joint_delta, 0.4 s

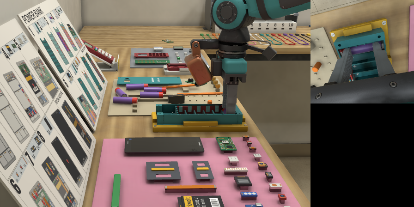R joints 21 3 107 0 70 -35, 630 -220 866, 0 0 -100, -23 97 0, 36. Camera 606 818 1208, 18 -93 -31, -98 -19 1

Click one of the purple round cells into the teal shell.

R505511440500551569500
